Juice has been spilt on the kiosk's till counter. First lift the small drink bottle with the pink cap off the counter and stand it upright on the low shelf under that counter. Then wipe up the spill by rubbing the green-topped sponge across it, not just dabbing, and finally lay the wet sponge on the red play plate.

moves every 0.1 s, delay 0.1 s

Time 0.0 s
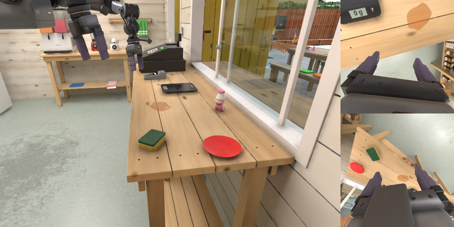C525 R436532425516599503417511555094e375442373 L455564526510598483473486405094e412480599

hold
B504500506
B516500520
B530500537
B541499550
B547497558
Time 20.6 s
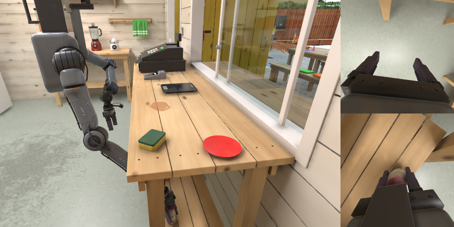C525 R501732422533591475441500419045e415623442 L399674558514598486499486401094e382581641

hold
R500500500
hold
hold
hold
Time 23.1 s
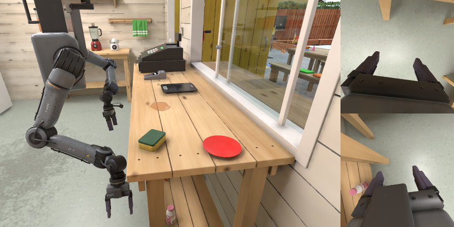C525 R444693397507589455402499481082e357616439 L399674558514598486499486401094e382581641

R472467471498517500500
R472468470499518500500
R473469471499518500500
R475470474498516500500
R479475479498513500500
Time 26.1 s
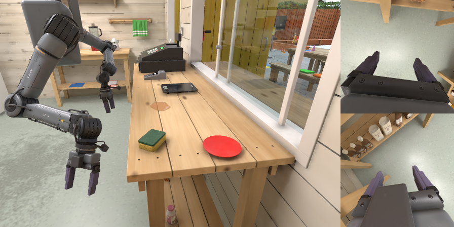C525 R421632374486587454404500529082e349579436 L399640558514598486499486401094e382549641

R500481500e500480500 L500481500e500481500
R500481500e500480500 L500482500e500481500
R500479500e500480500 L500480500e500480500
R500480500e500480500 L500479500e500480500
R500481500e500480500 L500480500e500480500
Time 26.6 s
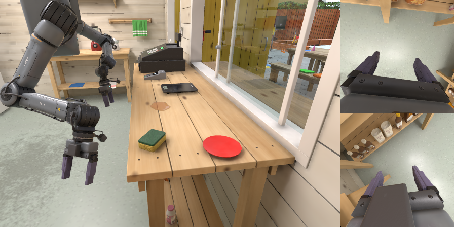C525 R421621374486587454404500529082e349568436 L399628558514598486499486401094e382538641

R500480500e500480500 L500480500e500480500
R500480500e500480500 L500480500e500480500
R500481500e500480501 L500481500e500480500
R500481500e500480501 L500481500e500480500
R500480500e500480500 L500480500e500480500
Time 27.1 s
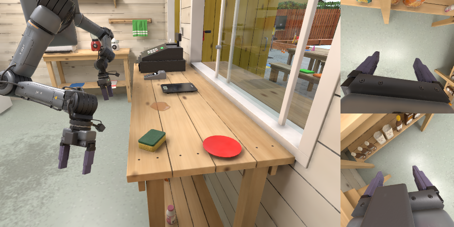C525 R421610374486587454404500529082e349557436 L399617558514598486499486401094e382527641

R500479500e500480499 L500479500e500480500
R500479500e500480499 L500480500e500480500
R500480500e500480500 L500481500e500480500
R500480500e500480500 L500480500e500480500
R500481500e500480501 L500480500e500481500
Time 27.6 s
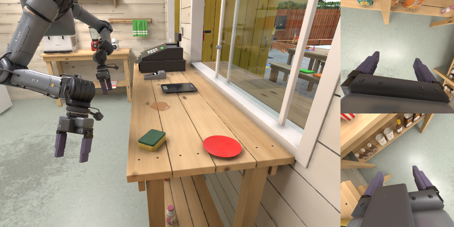C525 R421598374486587454404500529082e349546436 L399606558514598486499486401094e382516641

R500481500e500480500 L500480500e500480500
R500480500e500480500 L500480500e500480500
R500480500e500480500 L500480500e500480500
R500480500e500480500 L500480500e500480500
R500482500e501481501 L500482500e500481500
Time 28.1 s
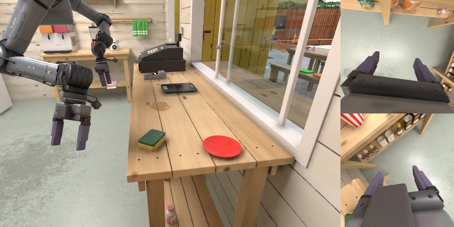C525 R421587374486587454404500529082e349534436 L399595558514598486499486401094e382504641

R500485500e501482502 L500486500e499483499
R500489500e501485502 L500489500e499486499
R500493500e501490501 L500492500e499491500
R500496500e500496500 Le500496500
hold
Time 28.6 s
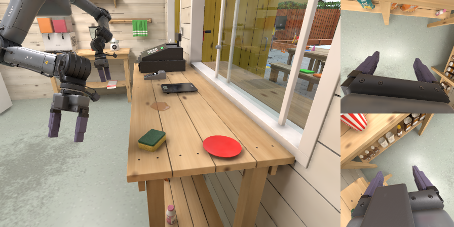C525 R421581374485587454404500530082e349526437 L399589558514598486499486401094e382496641

hold
hold
B501501501
L500499500 B508505504
B521512510
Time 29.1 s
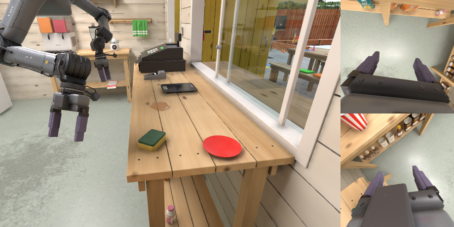C525 R421581374486587454404500529082e350526437 L399588558514598486499486401094e382496641

B534519517
B543525522
B547528524
B546527524
B541524521
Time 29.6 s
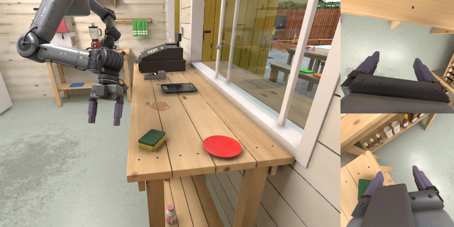C525 R446581400489588453402500522082e367526454 L410588581515598487506486401094e386496660

B532518516
B519511510
hold
hold
hold
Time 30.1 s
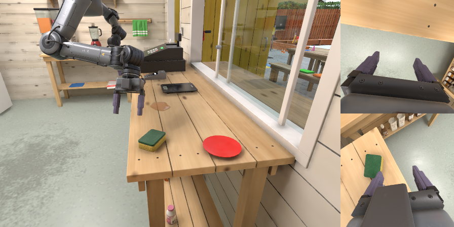C525 R459581415491587452402500518082e381525468 L415588595516598488511486402094e389496675

hold
hold
hold
R511499497502504499500
R523499495504508499500
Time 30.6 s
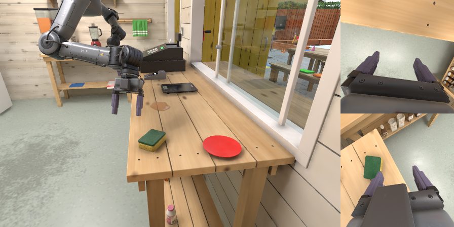C525 R459581414491588453402500519082e380526468 L415588594516598488511486402094e388496674

R533499492506510498500
R538501490508512497500
R538503491508513498500
R534503492506512498500
R526502493505509498500
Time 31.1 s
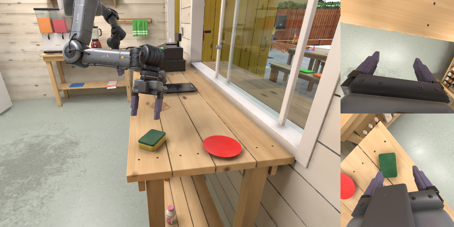C525 R478581409486593467408500540082e404534465 L415588594516598488511486402094e388496674

R518503496504506499500
R509502498
R502500499
hold
hold
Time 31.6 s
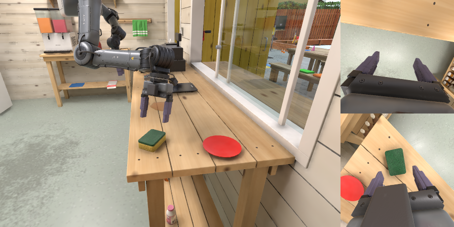C525 R485582407485595472411499546082e415535464 L415588594516598488511486402094e388496674

R500509496
R498519492
R497526491500500499500
R497528490
R497527492
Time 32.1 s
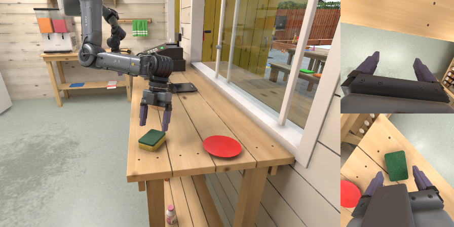C525 R484591404486595472411500546082e418537467 L415588594516598488511486402094e388496674

R497522493499499500465
R497517495
R498512497500500500500
R499506498
hold
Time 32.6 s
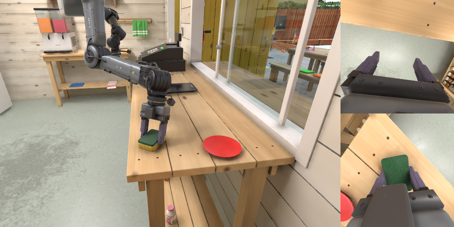C525 R482601401486595472411500546056e422538472 L415588594516598488511486402094e388496674

hold
hold
hold
hold
R499489501500496500500
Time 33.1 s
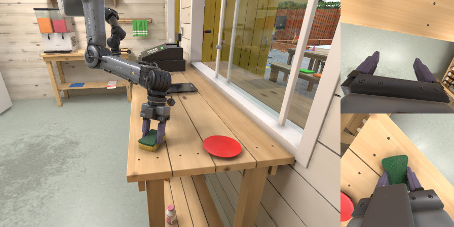C525 R482601401486595472411500546049e422538472 L415588594516598488511486402094e388496674

R499477504500492500500
R498474513500489500497
R496476525500487500500
R493486538500485500500
R491496546500483500500
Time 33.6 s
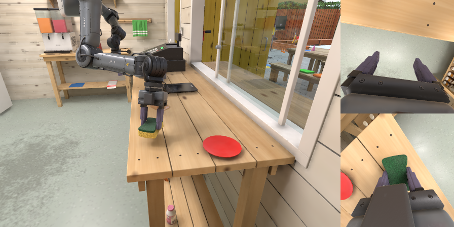C525 R481590409492595469404501528049e413538473 L415588594516598488511486402094e388496674

R490500550500483500500
R490500551500483500500
R491501550500482500500
R491501550501482501500
R491500551501483501497
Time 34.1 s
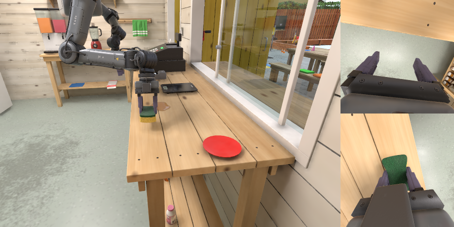C525 R476590437502595468400500494048e392535480 L415588594516598488511486402094e388496674

R492500550500483500500
R492500550500483499500
R492500551500483500500
R492501552501482500500
R492502550501482500500
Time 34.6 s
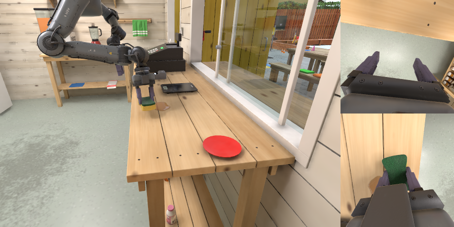C525 R472590466512595470408500462047e380524464 L415588594516598488511486402094e388496674

R492506548501484500500
R493511540500486500500
R496519528500492500500
R498524515
R499522507
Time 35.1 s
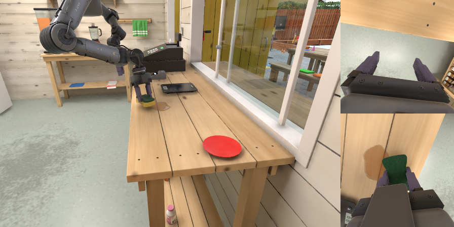C525 R468596486519595474419500442047e400516440 L415588594516598488511486402094e388496674

R500516502e493506509
R501508500
R501503499500499500500
hold
R500502499
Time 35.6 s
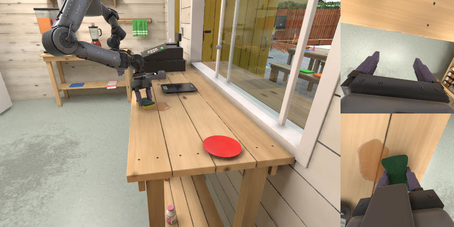C525 R468602488519595475419500441047e399519444 L415588594516598488511486402094e388496674

R502502500
R510502507
R520502514
R530501520
R534501524
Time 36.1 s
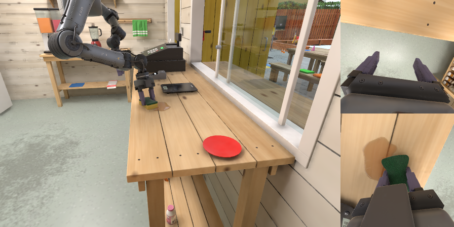C525 R473602491518595474419500441047e403522446 L415588594516598488511486402094e388496674

R535501525
R536501524
R534502521
R531501515
R526501500
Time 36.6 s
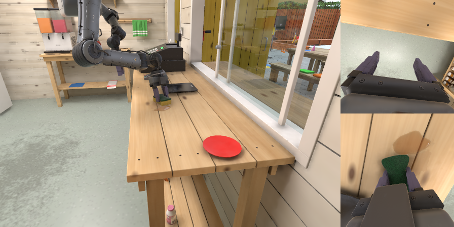C525 R491602503518595474419499441047e417532457 L415588594516598488511486402094e388496674

R520501487
R505502478
R491502473
R477502471
R468502472
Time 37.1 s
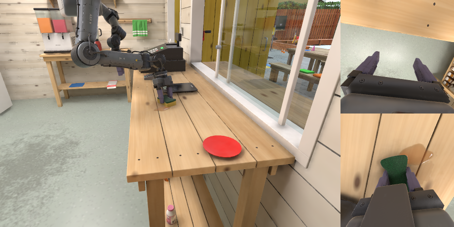C525 R494602495519595475419501441047e413534461 L415588594516598488511486402094e388496674

R466502472
R466502472
R470502473
R478502473e468488501
R493502475e477496512
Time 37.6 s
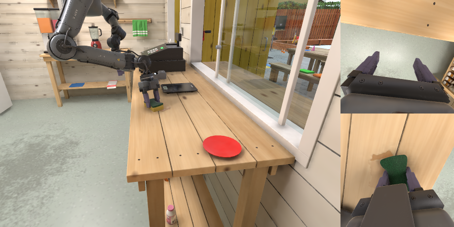C525 R477602482519595475419501441047e392526456 L415588594516598488511486402094e388496674

R507502477e488505520
R519502489
R527502501
R533501513
R536501521
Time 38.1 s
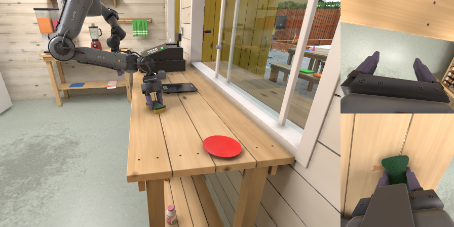C525 R484602477518595475419500441047e390529463 L415588594516598488511486402094e388496674

R536501525
R535501526
R533501524
R529498520
R519485510
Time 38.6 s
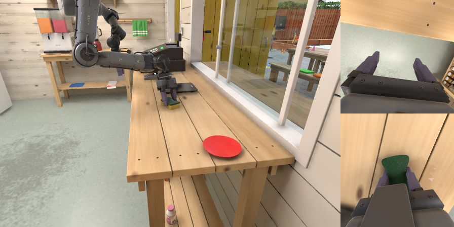C525 R502602490518595474419499441047e411535465 L415588594516598488511486402094e388496674

R509473498
R508472482
R513478470
R517487461
R520495453
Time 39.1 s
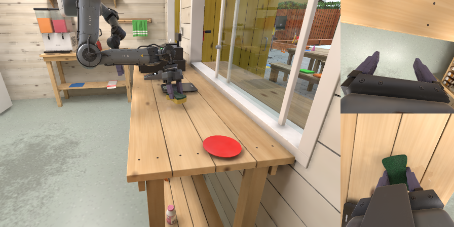C525 R508591484519595475419500441047e414536467 L415588594516598488511486402094e388496674

R521500450
R521500450
R521500450
R521500450
R521499450
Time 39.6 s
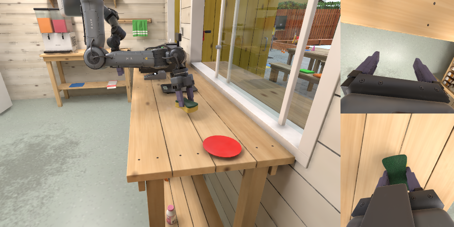C525 R519590454518595475419500441047e419540479 L415588594516598488511486402094e388496674

R521499450
R521499450
R521499450
R522499450499499500500
R521499450
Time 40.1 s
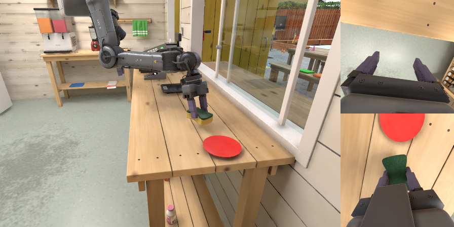C525 R530590426518595475419500441047e436539478 L415588594516598488511486402094e388496674

R521498450
R520499451
R519500454
R517502459
R512508471
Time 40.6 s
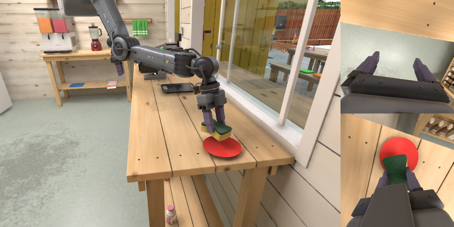C525 R541590399518595475420500440047e455529465 L415588594516598488511486402094e388496674

R507513484
R502510494
hold
hold
hold
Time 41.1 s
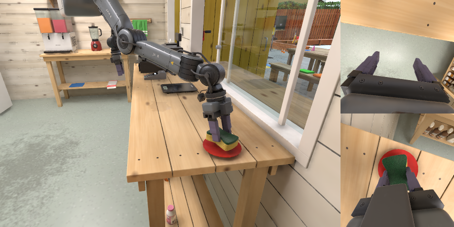C525 R544594393519595475420500440047e462521459 L415588594516598488511486402094e388496674

R501506498500500500490
R501512497500500500532
R501511497
R501508498
R501504499
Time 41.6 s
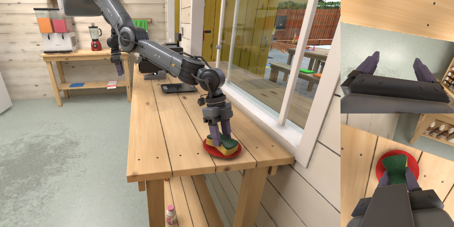C525 R544598392518595475420500440041e464519458 L415588594516598488511486402094e388496674

hold
hold
hold
hold
hold
